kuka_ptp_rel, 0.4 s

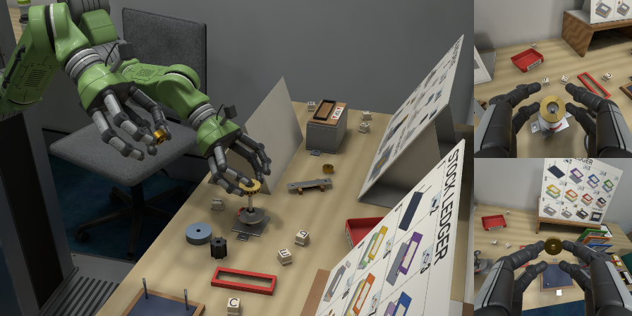R joints 23 -32 73 93 152 94 -139, 542 -391 310, 76 -31 -58, -18 -94 28, 23, tips 19 -18 147, 18 21 147, -18 17 146, -18 -17 146. L joints -35 15 16 72 156 56 -95, 645 -169 117, 73 -38 -57, -46 -89 0, 37, tips 18 27 147, 18 -27 147, -18 -29 147, -18 28 147. Torso joints 732. Base. Camera 900 -1093 741, -25 82 -51, 96 28 -3

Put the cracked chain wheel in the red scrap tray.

R: PTP_REL {A1 -0.02, A2 0.15, A3 0.40, A4 -0.16, A5 -0.23, A6 0.52, A7 -0.21}
R: GRIP(8.2)
L: PTP_REL {A1 -0.02, A2 -0.15, A3 1.87, A4 3.06, A5 -1.22, A6 5.70, A7 -2.62}
L: GRIP(37.9)
L: SET_middle({middle_x 0.0, middle_y 1.3, middle_z -0.5})
L: SET_ring({ring_x 0.0, ring_y -1.3, ring_z -0.5})
SET_torso({t1 -2.8})
